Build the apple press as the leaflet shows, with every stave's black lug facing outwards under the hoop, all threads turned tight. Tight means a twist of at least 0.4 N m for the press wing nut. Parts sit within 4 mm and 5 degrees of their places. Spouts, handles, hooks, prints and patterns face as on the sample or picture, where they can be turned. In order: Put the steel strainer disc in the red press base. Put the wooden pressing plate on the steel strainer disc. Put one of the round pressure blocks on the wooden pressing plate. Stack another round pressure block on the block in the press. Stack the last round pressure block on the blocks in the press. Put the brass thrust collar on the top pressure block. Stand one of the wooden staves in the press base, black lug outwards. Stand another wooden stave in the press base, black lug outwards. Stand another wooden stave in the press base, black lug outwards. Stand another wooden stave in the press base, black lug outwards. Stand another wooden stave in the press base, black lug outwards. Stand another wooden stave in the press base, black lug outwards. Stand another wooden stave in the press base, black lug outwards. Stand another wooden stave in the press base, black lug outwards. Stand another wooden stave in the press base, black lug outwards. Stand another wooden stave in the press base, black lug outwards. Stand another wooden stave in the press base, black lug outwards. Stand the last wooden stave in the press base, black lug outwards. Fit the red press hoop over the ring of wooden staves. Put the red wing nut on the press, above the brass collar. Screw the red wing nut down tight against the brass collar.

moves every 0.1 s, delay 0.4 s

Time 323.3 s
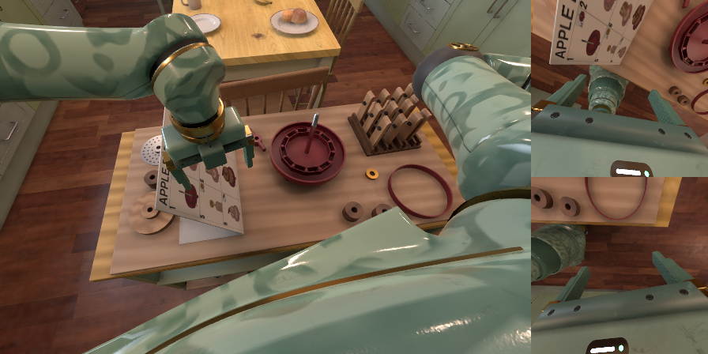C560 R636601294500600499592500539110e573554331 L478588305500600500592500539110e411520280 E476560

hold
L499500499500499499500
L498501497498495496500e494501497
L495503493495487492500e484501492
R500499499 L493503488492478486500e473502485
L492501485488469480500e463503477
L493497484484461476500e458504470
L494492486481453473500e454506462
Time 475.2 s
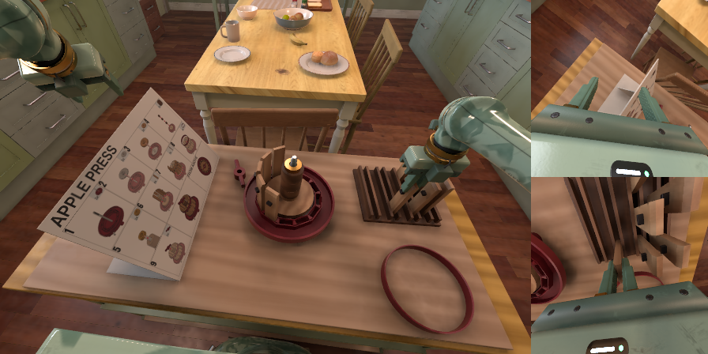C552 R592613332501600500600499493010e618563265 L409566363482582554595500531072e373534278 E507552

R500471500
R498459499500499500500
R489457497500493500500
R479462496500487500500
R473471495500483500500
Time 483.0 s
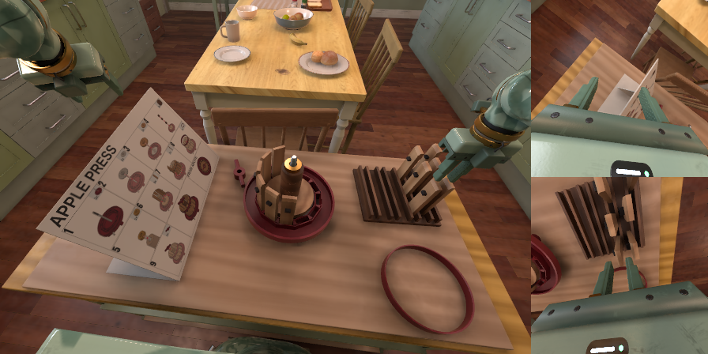C552 R606600331500600500600500492022e625552261 L408566363482582554595500531072e372534278 E507552

R500505499
R500512499
R500521500
R500525500500499499500
R500522499
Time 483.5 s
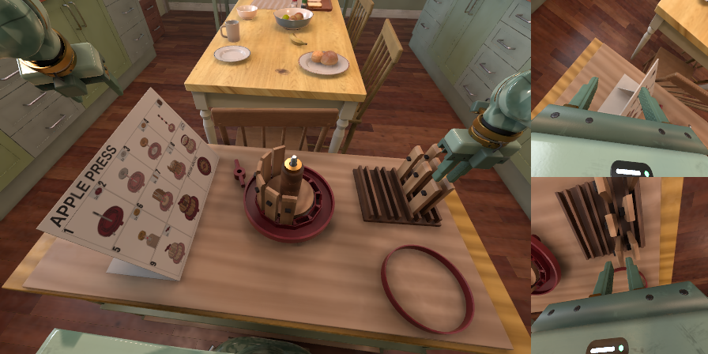C552 R606601331500600500600500492022e625552261 L408566363482582554595500531072e373534278 E507552

R500516499
R500508500
hold
hold
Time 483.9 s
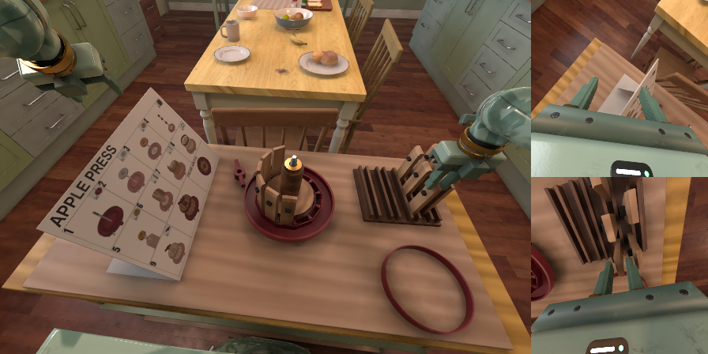C552 R606611330501600500600499493022e624556261 L408566363482582554595500531072e372534278 E507552

R499499499500500500477
hold
hold
hold
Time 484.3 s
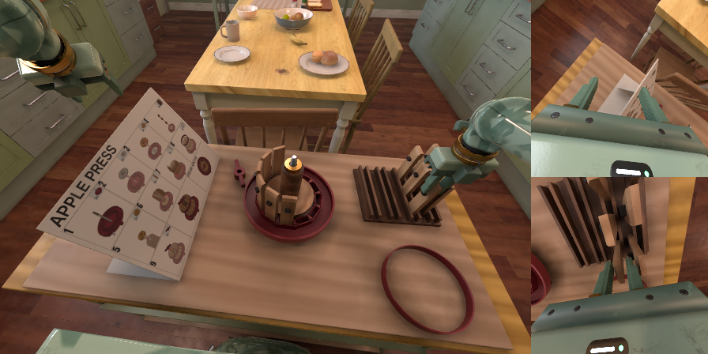C552 R606613331501600500600499493022e623557261 L408566363482582554595500531072e372534278 E507552

R500498500
R500493500
R500485500
R500472500
R498461500500499500500
R492461501500494500500
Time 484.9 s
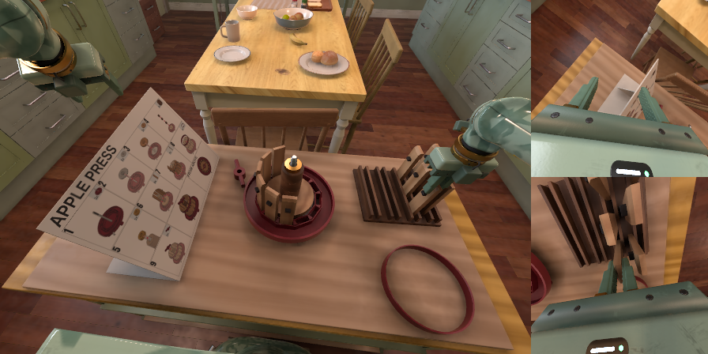C552 R606612331501600500600499493010e623557261 L408566363482582554595500531072e372534278 E507552

R486466502500488500500
R481474503500484500500
R479481504500482500500
R477487504500481500500
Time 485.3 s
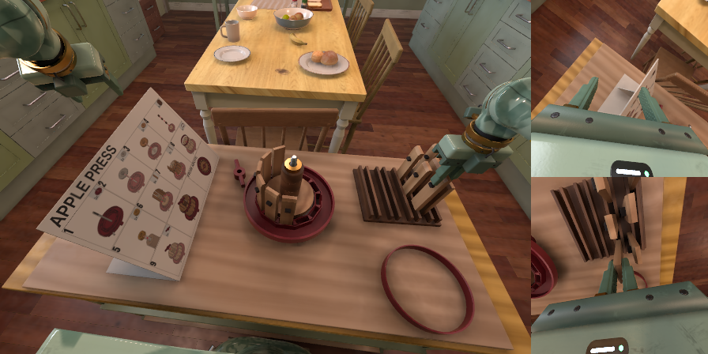C552 R605600331501600500600499494010e625551262 L408566363482582554595500531072e372534278 E507552

R477490503500481500500e491502511
R476492502500481501500
R475493501500481501500
R474494501500481500500
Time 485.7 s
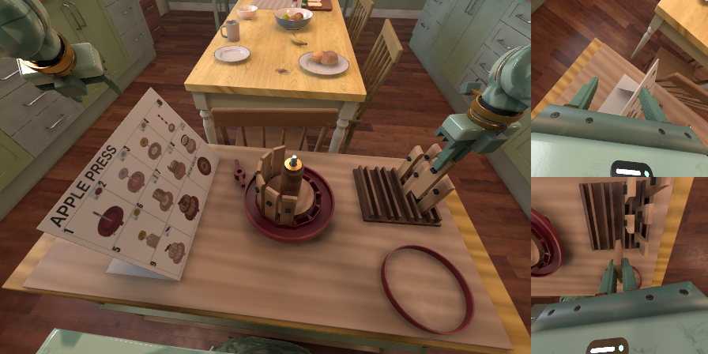C552 R597590332501600500598499518010e622548267 L408566363482582554595500531072e372534278 E507552

R472494500500481500500
R471495499500481500500
R471496499500482500500
R470497498500481501500
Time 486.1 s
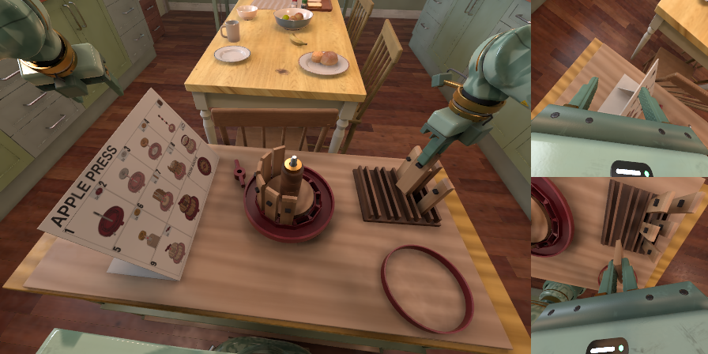C552 R587587334500600501589500545010e618549272 L408566363482582554595500531072e372535278 E507552

R469498497500481501500
R469500495500481500500e486507512
R469500494500481500500
R469501494500482500500
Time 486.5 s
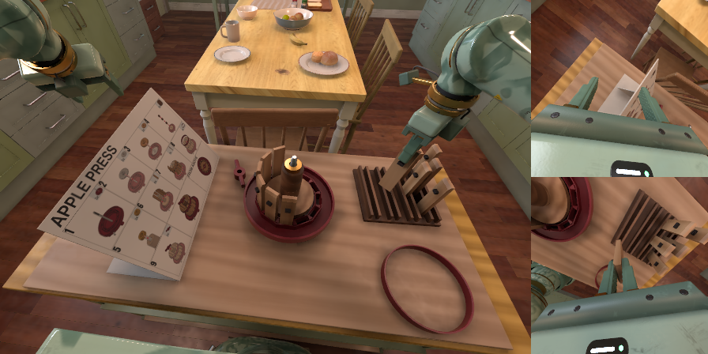C552 R574585334500600500573500568010e613549277 L409566363482582554595500531072e372535278 E507552

R470501493500482500500
R470503492500481500500
R470503491500481501500
R471504491500481501500
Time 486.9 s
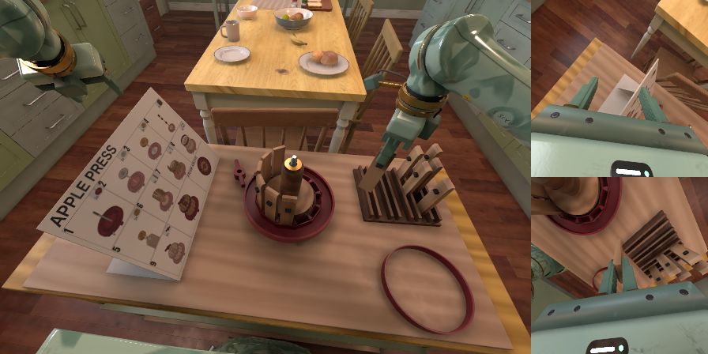C552 R563585332500600500554500584010e609550281 L408566363482582554595500531072e373534278 E507552

R473504490500481500500e483511507
R474505490500481500500e484509507
R474506490500481500500e487503507
R476507490500481500500e488504506
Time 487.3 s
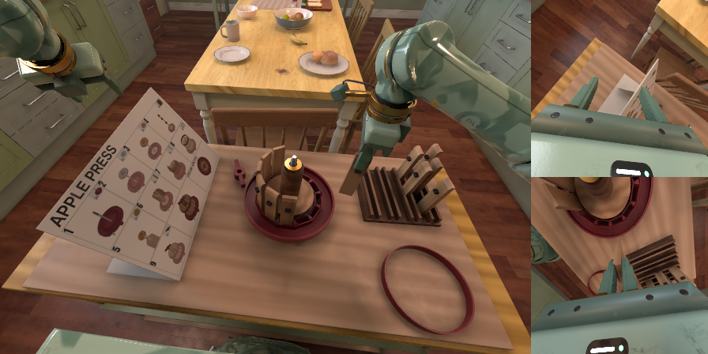C552 R548586329500600500525500597010e601553286 L408566363482582554595500531072e373534278 E507552

R477507489500481501500
R477510488500481501500
R479512489500483500500
R482514491501486500500
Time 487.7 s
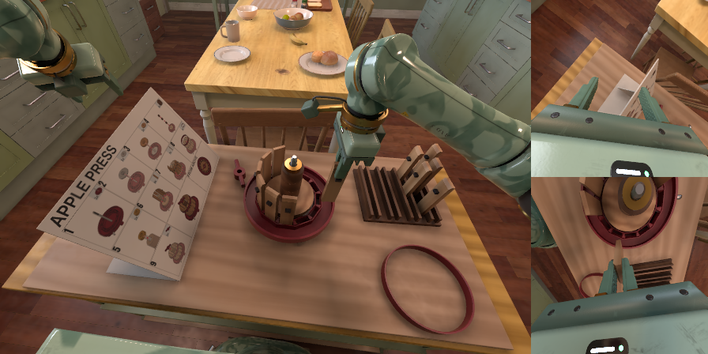C552 R538589325500600500501500600010e596555288 L408566363482582554595500531072e373534278 E507552

R486515492500489500500
R493511495500494500500
R498506498
hold
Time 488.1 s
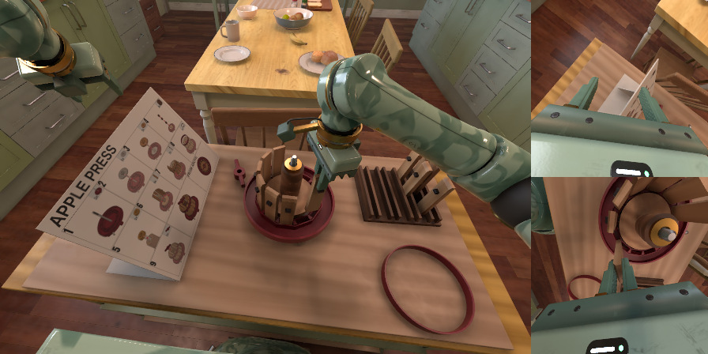C552 R528594320500600500471500596010e588561290 L408566363482582554595500531072e373534278 E507552

R500500500
hold
hold
hold
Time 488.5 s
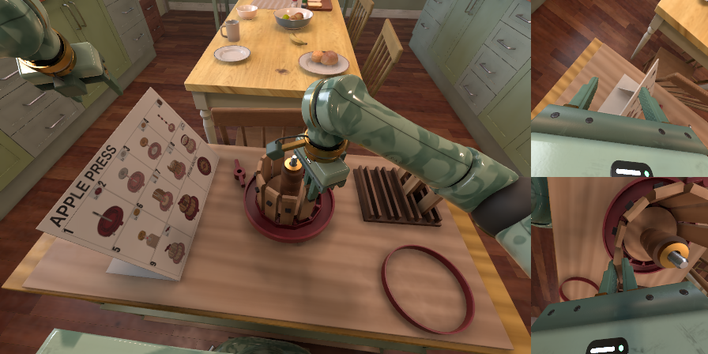C552 R525598319500600500463500593010e587564289 L408566363482582554595500531072e373534278 E507552

R500503499
R500507499501499499500
R500510499e500504498
R500511499e501503497
R500512499
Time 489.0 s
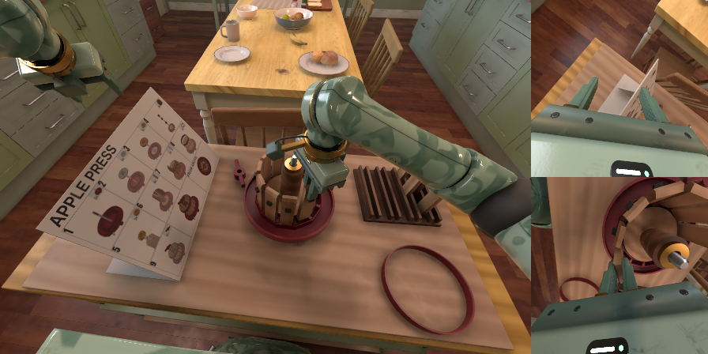C552 R525598319500600500464500593010e587564289 L408566363482582554595500531072e373534278 E507552

R500512499
R500511500
R500508500
R500504499
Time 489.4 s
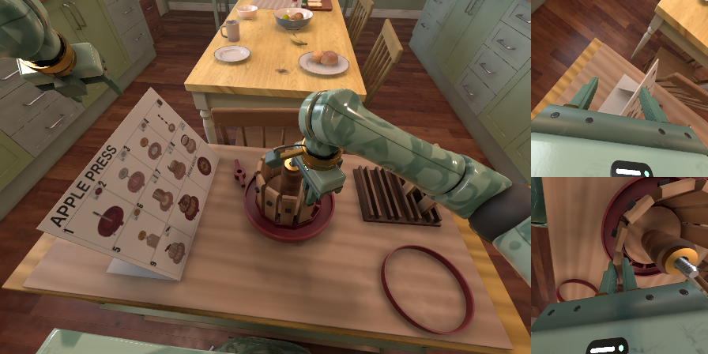C552 R525604319501600500463500593010e586567288 L408566363482582554595500531072e373534278 E507552

hold
hold
hold
R500500500500500500519
